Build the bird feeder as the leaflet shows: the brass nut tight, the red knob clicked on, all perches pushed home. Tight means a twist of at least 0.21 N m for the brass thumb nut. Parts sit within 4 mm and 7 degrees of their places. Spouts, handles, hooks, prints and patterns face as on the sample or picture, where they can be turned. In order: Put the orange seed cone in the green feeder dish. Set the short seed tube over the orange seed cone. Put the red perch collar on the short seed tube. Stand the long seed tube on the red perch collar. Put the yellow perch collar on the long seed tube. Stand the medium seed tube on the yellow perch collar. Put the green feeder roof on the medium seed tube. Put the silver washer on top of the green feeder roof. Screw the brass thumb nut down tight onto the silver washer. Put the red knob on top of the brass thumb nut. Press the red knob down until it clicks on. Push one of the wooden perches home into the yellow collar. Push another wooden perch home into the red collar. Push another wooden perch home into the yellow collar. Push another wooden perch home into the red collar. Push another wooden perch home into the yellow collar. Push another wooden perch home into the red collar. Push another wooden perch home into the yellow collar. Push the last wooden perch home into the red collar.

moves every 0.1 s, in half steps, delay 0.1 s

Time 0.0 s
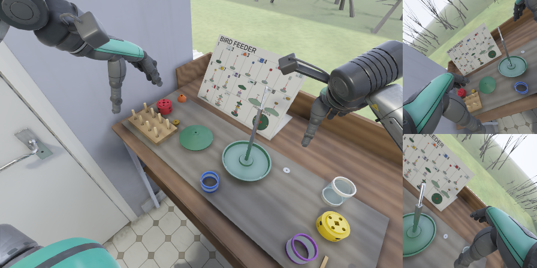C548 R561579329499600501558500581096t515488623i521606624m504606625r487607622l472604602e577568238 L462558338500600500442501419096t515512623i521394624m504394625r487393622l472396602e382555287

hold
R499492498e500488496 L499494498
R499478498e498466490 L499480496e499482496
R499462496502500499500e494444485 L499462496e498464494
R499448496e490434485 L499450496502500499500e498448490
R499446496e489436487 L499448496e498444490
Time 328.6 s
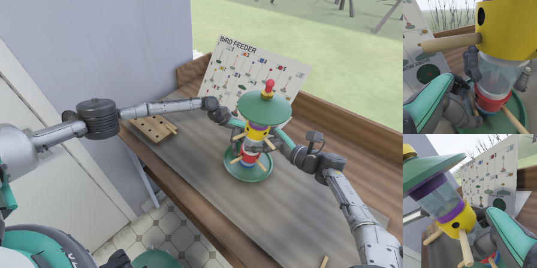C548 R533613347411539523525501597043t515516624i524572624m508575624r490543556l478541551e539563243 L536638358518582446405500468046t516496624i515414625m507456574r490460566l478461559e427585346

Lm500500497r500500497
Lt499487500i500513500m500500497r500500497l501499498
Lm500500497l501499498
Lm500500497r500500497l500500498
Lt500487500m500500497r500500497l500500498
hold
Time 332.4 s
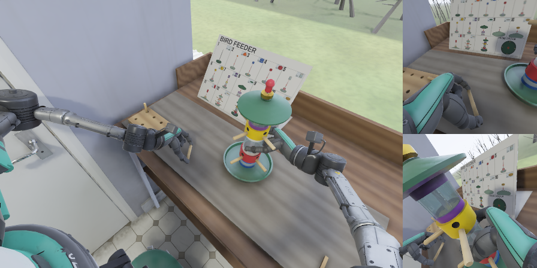C548 R533613347411539523525500597043t516516624i523572624m506576624r490543556l478541551e539563243 L482633357551585492490496401046t516496624i515415626m507455565r490458558l478459553e372580351

L445492550500446506500
L447492549500446506500
L444492546500446506500
L442492540500448506500
L442496531500452506500
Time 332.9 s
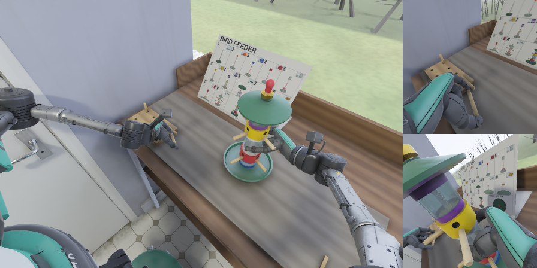C548 R533613347411539523525500597043t516516624i523572624m506576624r490543556l478541551e539563243 L467631369547587516538497407046t516496624i515415626m507455565r490458558l478459553e371579351

L448500523500456506500
L458508514501466504500
L474512507500478503500
L487514504500488503500
Rt502547483 L496512501
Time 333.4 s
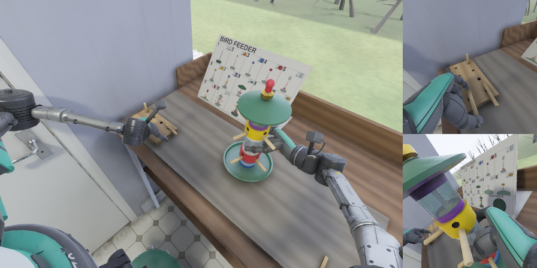C548 R533613347411539523525500597043t516516624i523572624m506576624r490543556l478541551e539563243 L454632375536588531566499425046t516496624i515415626m507455565r490458558l478459553e371580350

L497508500
L500504500
hold
hold
L500502500
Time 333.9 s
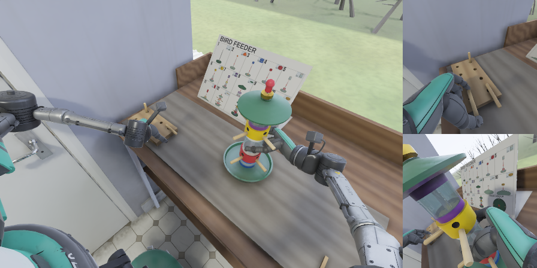C548 R533613347411539523525500597043t516516624i523572624m506576624r490543556l478541551e539563243 L453634375535588531568499427046t516496624i515415626m507455565r490458558l478459553e371581350

L500504500
L500508500
L500508500501500501500
L500508500
L500506500
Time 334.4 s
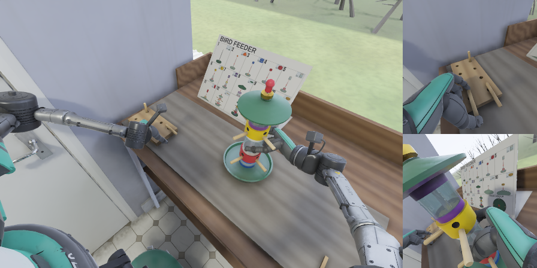C548 R533613347411539523525500597043t516516624i523572624m506576624r490543556l478541551e539563243 L453635375534588532568500427046t516496624i515415626m507455565r490458558l478459553e371582350

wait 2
Lt500497500i500503500
L500504500500500500500t500499500i499500500
Lt500501500i500499500
Lt500501500i500498500
Lt500502500i500497500
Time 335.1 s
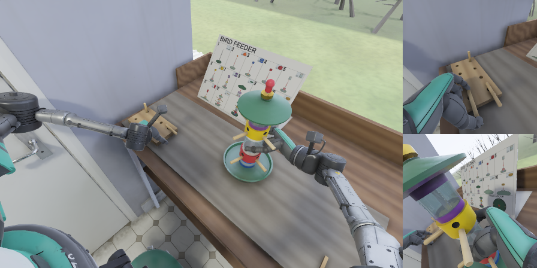C548 R533613347411539523525500597043t516516624i523572624m506576624r490543556l478541551e539563243 L453636375534588533568501427047t516497624i515415626m507455565r490458558l478459553e372582350

Lt500503500i500496500
Lt500503500i500495500
Lt500502500i499494500
R501500499 Lt500499500
Lt500499500i499495500
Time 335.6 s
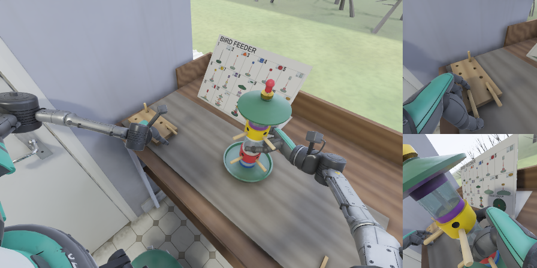C548 R533613347411539523525500597043t516516624i523572624m506576624r490543556l478541551e539563243 L453636375534588533568501427052t516500624i515411626m507455565r490458558l478459553e372582350

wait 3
Li499499499
hold
Li499500499
hold
Rt501547483 Li499501500
hold
L499498499
L500494497i499502500
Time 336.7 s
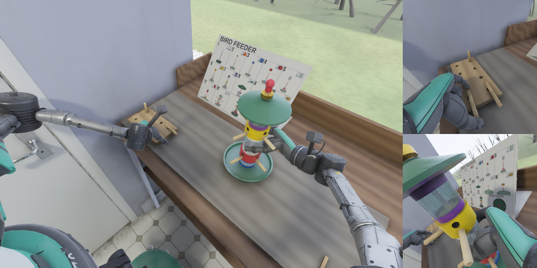C548 R533613347411539523525500597043t515516624i523572624m506576624r490543556l478541551e539563243 L453636376534588533568501427053t516499624i515408625m507455565r490458558l478459553e372582350

L503490500500502503500
L503484503500506506500i501499500m500501503r500500502l500500502e503488506
L503486503500508506500m500501505r500502503l500501504
L501492501m500500506r500502504
Lt499499500m500500506r500502504l501502503
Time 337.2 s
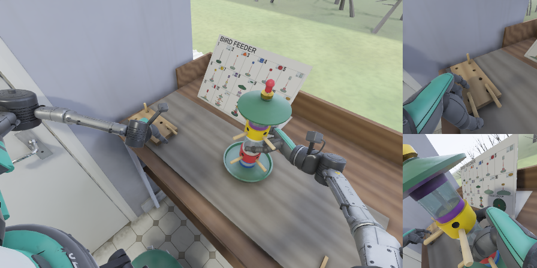C548 R533613347411539523525500597043t515516624i523572624m506576624r490543556l478541551e539563243 L454633376533589531565503424052t516499624i515409625m507456568r490458560l478459555e372580351

Ll501501503
Lr500500502l500500502
L503496503501506507500t500494500i500507500m500500501r500499502l500500501
L507492507502518517500t500488500i500512500
L509490513503528524500t500487500i500513500
